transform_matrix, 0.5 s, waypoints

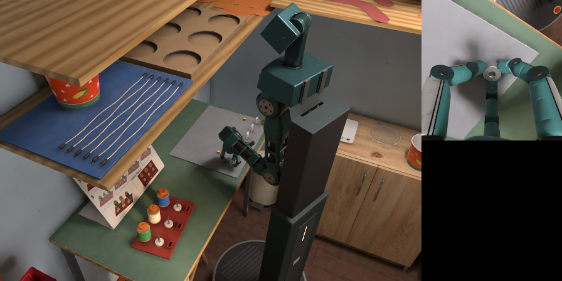R 309 -35 921, 1 0 -100, -37 93 -1, 19, tips 0 -18 151, 16 9 152, -15 9 152. Base. Camera -610 916 2223, 56 -50 -66, -66 -75 1
matrix: -0.928 -0.372 0.008 0.309 -0.372 0.928 -0.005 -0.035 -0.006 -0.007 -1.000 0.921; gripper: 0.019; thumb: 0.000 -0.018 0.151; index: 0.016 0.009 0.152; middle: -0.015 0.009 0.152
base: 0.000 0.000 0.000

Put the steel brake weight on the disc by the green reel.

matrix: -0.580 -0.815 0.003 0.278 -0.815 0.580 0.003 0.093 -0.004 -0.001 -1.000 0.939; gripper: 0.005; thumb: 0.000 -0.006 0.146; index: 0.000 0.000 0.144; middle: -0.001 0.000 0.144
